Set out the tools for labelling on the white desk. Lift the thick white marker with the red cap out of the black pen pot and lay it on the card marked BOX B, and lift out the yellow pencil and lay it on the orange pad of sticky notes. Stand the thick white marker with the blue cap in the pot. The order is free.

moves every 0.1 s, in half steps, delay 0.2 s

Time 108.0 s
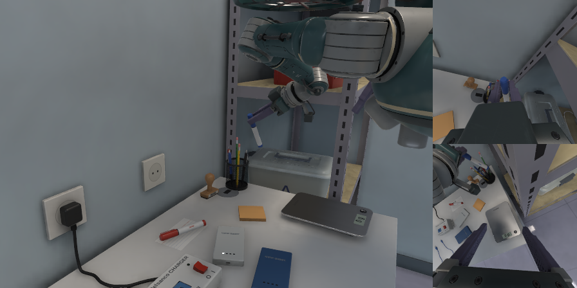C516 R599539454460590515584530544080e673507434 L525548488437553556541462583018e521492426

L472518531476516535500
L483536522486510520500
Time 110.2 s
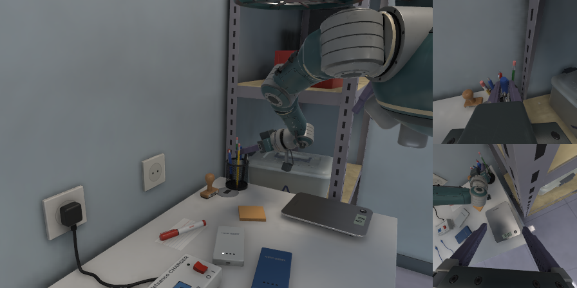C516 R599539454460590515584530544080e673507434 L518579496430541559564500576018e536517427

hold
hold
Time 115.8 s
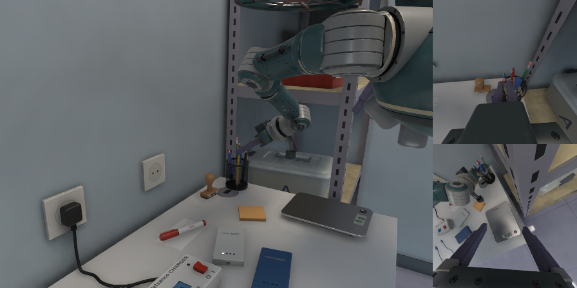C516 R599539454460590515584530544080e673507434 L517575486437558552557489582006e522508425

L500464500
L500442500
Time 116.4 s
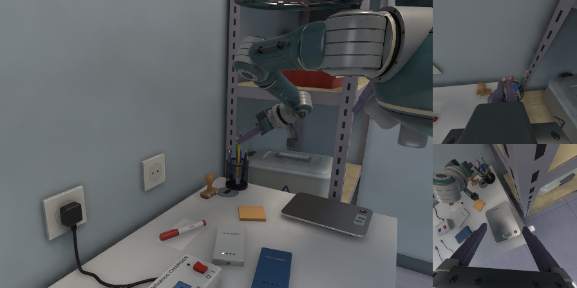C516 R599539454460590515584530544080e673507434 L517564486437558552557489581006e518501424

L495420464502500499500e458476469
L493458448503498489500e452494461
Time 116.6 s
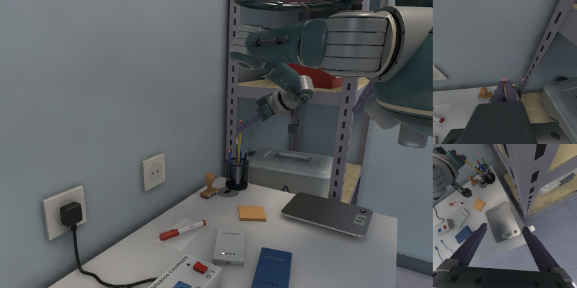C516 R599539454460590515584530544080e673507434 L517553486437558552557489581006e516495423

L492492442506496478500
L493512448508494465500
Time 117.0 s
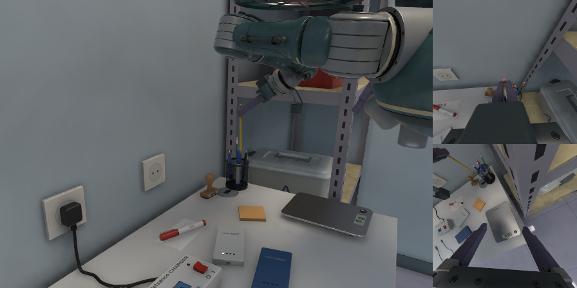C516 R599539454460590515584530544080e673507434 L516543476442562553555482581006e506492415

L496516465507492452500
L497518467505492453500
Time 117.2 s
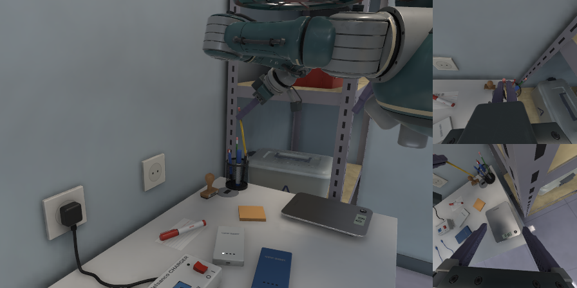C516 R599539454460590515584530544080e673507434 L515545472451568554550471582006e500493408

L497518467502490452500
L497520467499488454500
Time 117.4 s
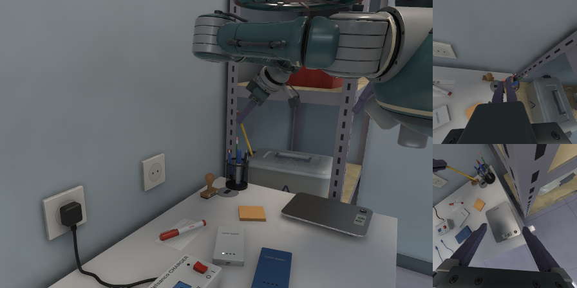C516 R599539454460590515584530544080e673507434 L515546469459573554544464582006e495494401

L497520467499488454500
L497520467496488454500
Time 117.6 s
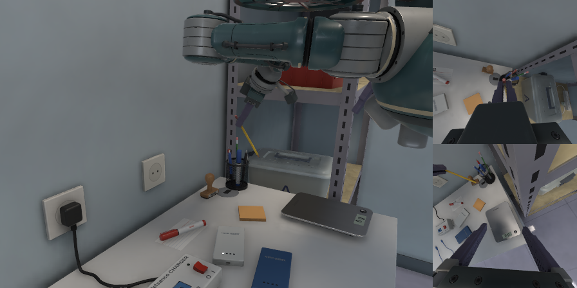C516 R599539454460590515584530544080e673507434 L515548464473580554532454583006e492495393

L498520469494488455500
L498522469492488454500
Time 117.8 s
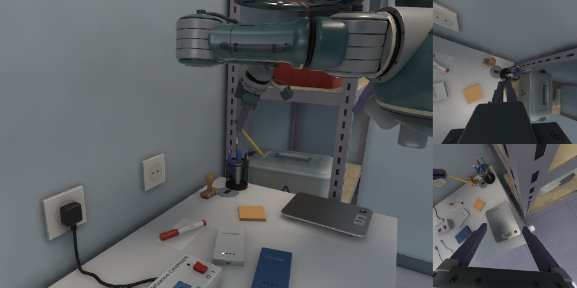C516 R599539454460590515584530544080e673507434 L514550461484584553520450585006e490496386

L498522469490488455500
L496520470488486456500
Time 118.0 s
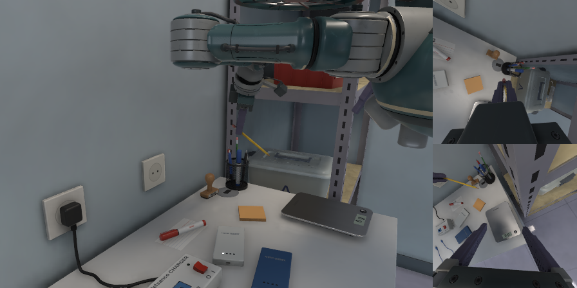C516 R599539454460590515584530544080e673507434 L514552457496586550507450586006e488496379

L498522469486486457500
L498524469484486456500
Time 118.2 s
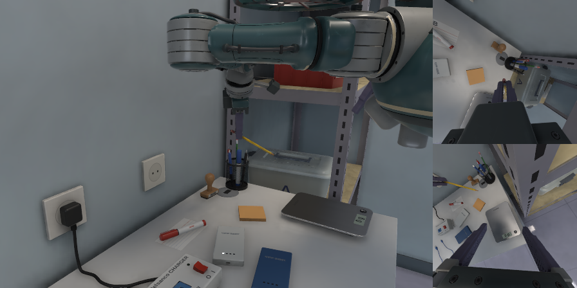C516 R599539454460590515584530544080e673507434 L514555454509588548495453588006e488497374

L499524470482488457500
L499524470480488458500
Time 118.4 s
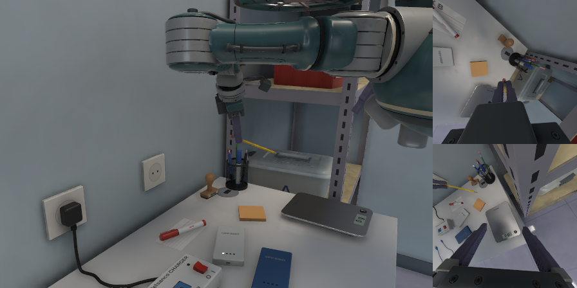C516 R599539454460590515584530544080e673507434 L514557451520587544484458589006e488497371

L499524470478488459500
L499526470477488460500
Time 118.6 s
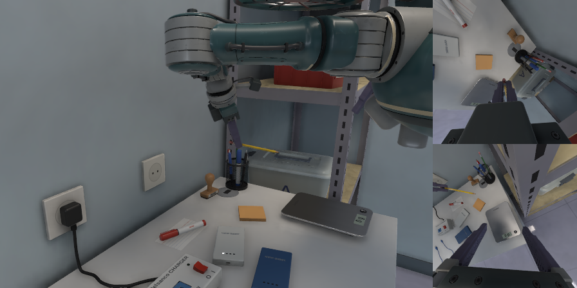C516 R599539454460590515584530544080e673507434 L513559449529586541476465591006e488497370

L499528475476490463500
L499530478482492473500
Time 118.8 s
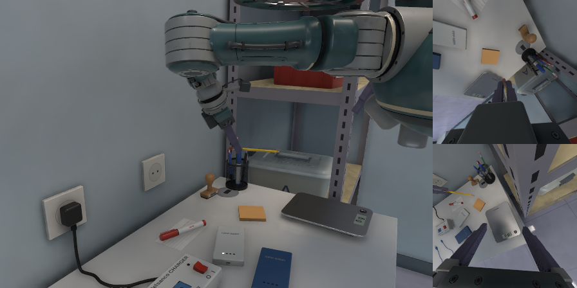C516 R599539454460590515584530544080e673507434 L513562445543583535465479592006e488498370

L499528482490496483500
L500518488495498491500
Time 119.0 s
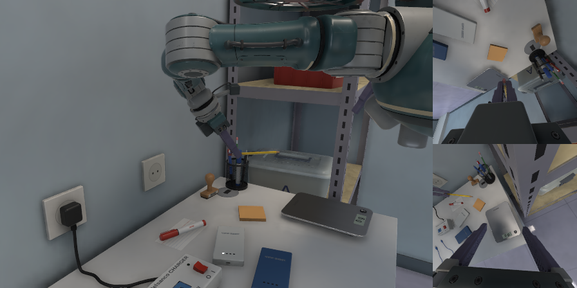C516 R599539454460590515584530544080e673507434 L513565442553579530460492591006e488498372

hold
L500502500
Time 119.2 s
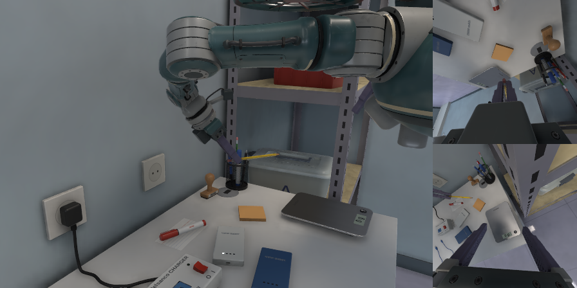C516 R599539454460590515584530544080e673507434 L513568440558577528458499591006e488499374

hold
hold
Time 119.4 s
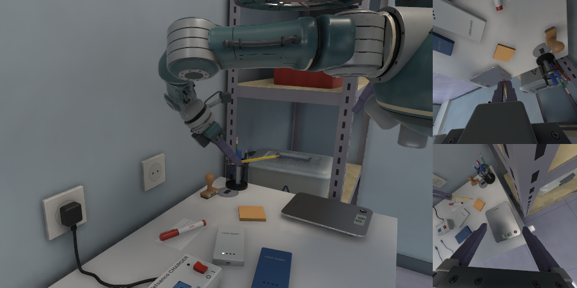C516 R599539454460590515584530544080e673507434 L513569439559576527458500591006e488499374

L500518500
L500540500
L500566500499500503500
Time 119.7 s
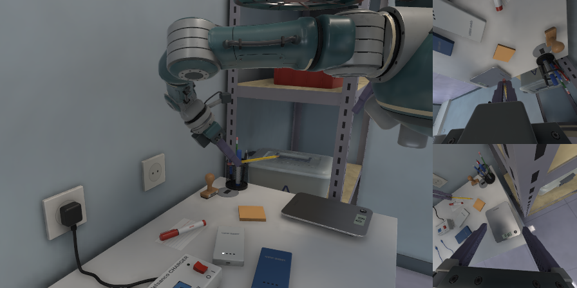C516 R599539454460590515584530544080e673507434 L513569439559576527458500591006e488499374

L499584498
L500592500
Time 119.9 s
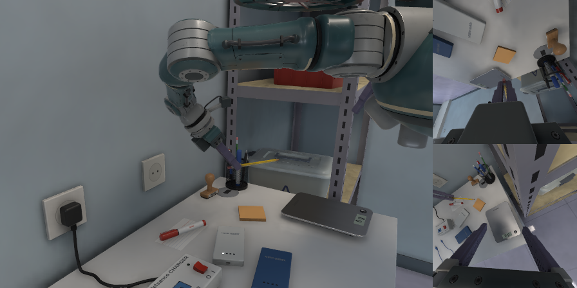C516 R599539454460590515584530544080e673507434 L513572439559576527458500591006e488500376

L500592500499498503500
L498582501
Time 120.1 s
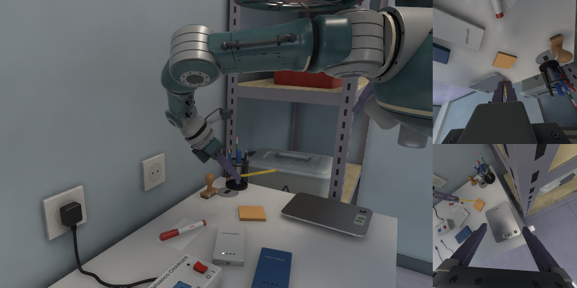C516 R599539454460590515584530544080e673507434 L513581439558577527458500591006e489503380

L497572499
L499560498e520538530
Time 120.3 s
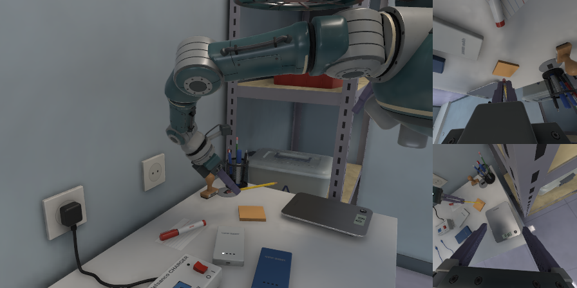C516 R599539454460590515584530544080e673507434 L513591439558577527458500591006e490507385

L500546500e518532522
L498532501e515524517
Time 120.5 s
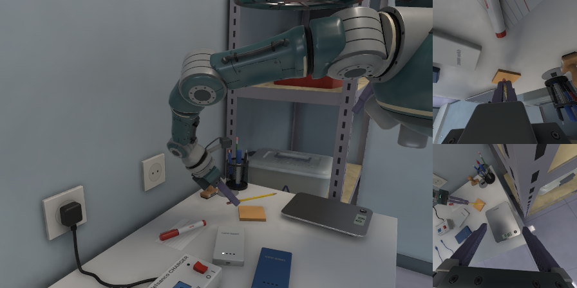C516 R599539454460590515584530544080e673507434 L513599439557577527457500590006e492512388

L500522500500500500517
L500512500
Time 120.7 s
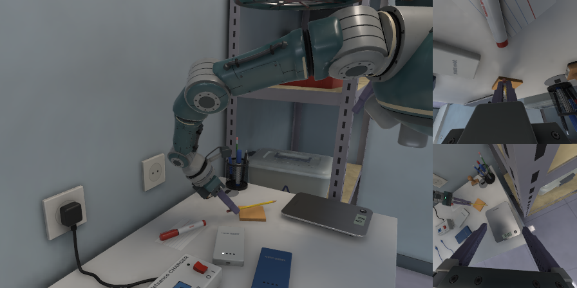C516 R599539454460590515584530544080e673506434 L513604439557577527457500590006e494515391

hold
hold
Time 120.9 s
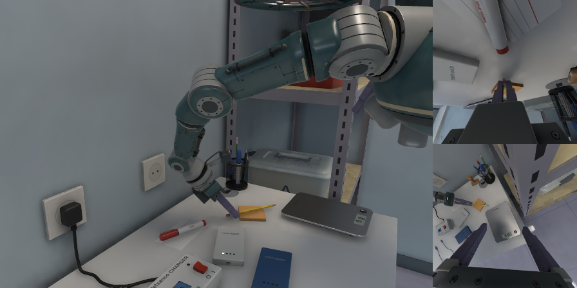C516 R599539454460590515584530544080e673506434 L513607439557577527457500590006e496517392

hold
hold
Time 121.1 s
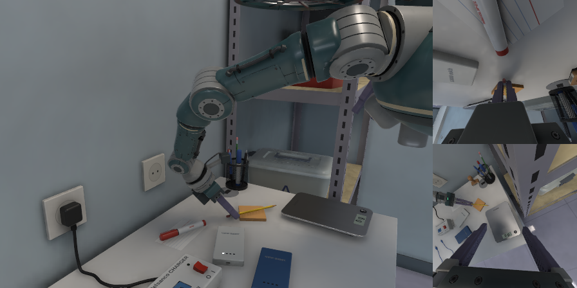C516 R599539454460590515584530544080e673506434 L513607439558577527457500590006e496518393

hold
hold
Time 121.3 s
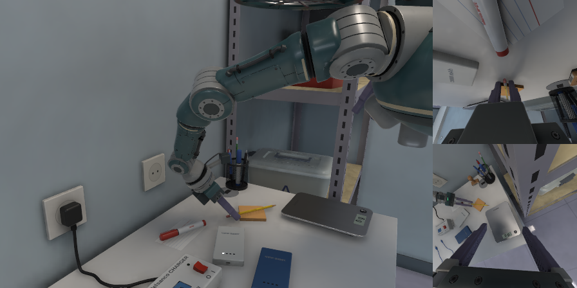C516 R599539454460590515584530544080e673506434 L513607439558577527457500590021e496518393

hold
hold
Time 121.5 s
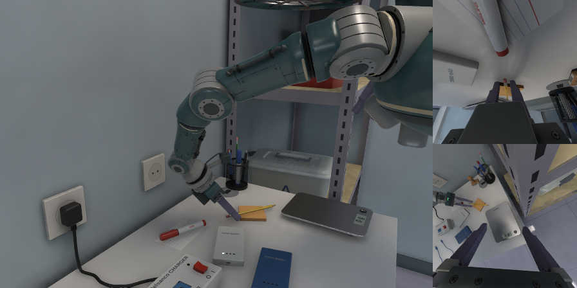C516 R599539454460590515584530544080e673506434 L513607439557577527457500590023e496518393

L496486498
L494468497500500500540
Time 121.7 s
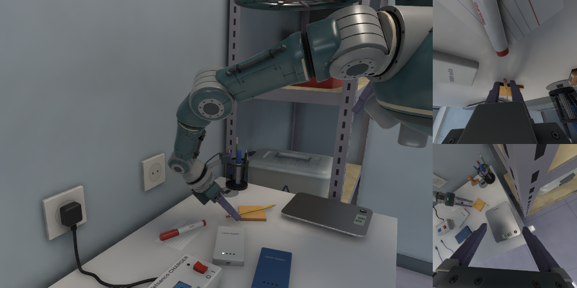C516 R599539454460590515584530544080e673506434 L513607439557577527457500590023e496518393

L488448495500500500540
L484436493500500500540
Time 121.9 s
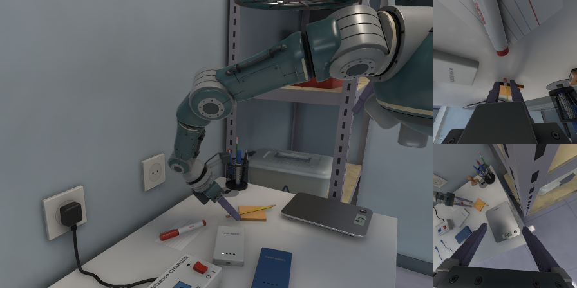C516 R599539454460590515584530544080e673506434 L513606439557577527457500590023e495517392

L483430491500500500540
L483430491500500500540
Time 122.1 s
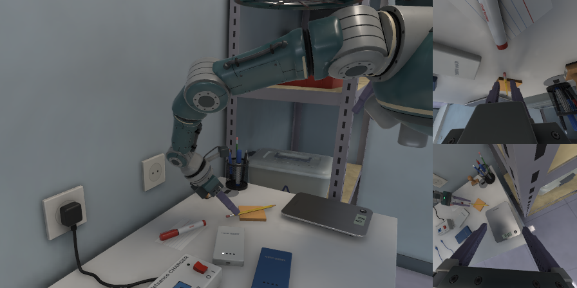C516 R599539454460590515584530544080e673506434 L511601439557578527457500590023e493513390

L487444494499500498540
L491460496499500498537
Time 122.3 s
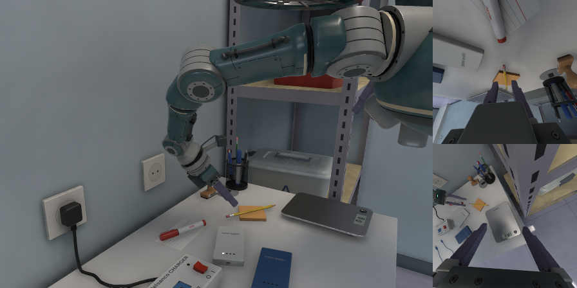C516 R599539454460590515584530544080e673506434 L509594438557578527457500590034e491508385

L497478499
hold
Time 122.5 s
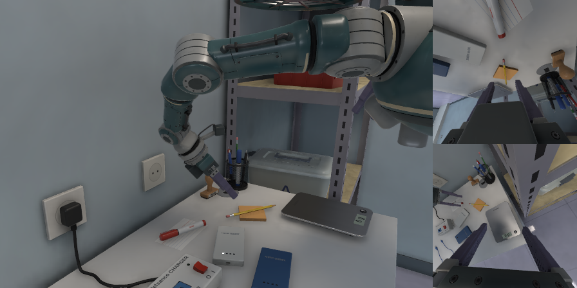C516 R599539454460590515584530544080e673506434 L508588437557578527457500590052e489504382

L502500499
hold
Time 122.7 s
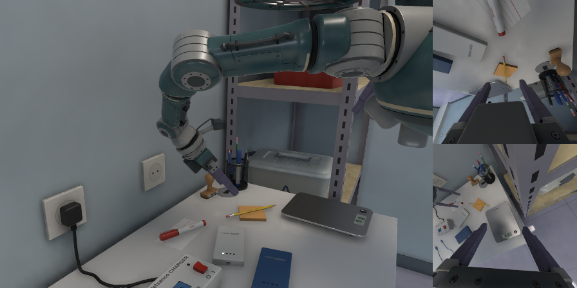C516 R599539454460590515584530544080e673506434 L507585437557578527457500590070e489503381

hold
hold
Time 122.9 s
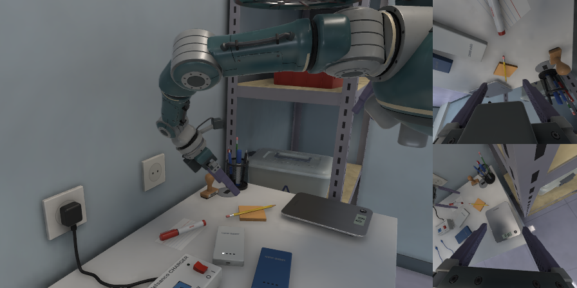C516 R599539454460590515584530544080e673506434 L507585437557578527457500590080e489503381

hold
hold
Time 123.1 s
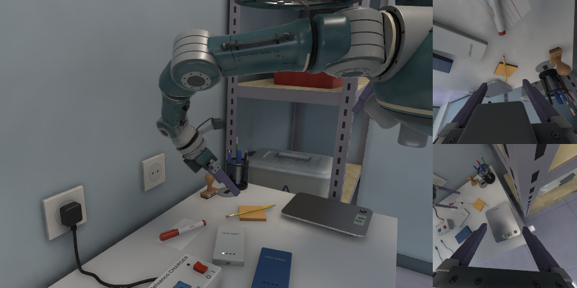C516 R599539454460590515584530544080e673506434 L507585437557578527457500590080e489503380

hold
hold
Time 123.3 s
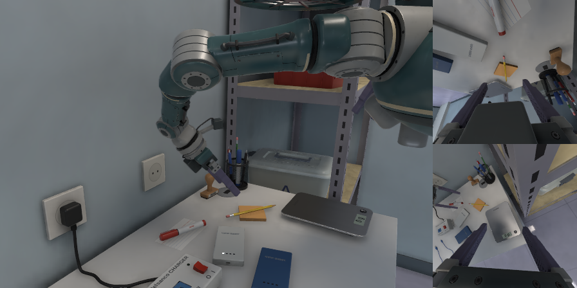C516 R599539454460590515584530544080e673506434 L507585437557578527457500590080e489503381

hold
hold
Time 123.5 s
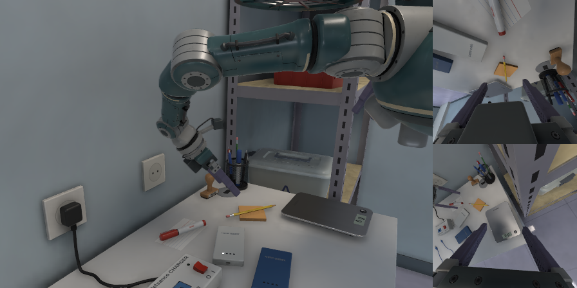C516 R599539454460590515584530544080e673506434 L507585437557578527457500590080e489503381

hold
hold
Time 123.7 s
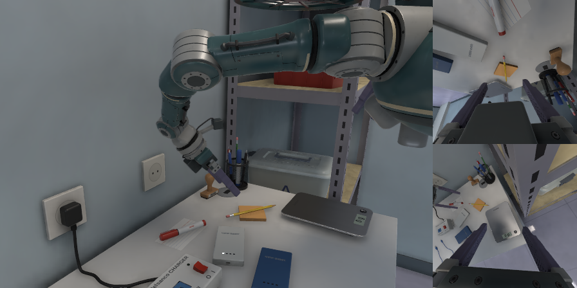C516 R599539454460590515584530544080e673506434 L507585437557578527457500590080e489503381

done
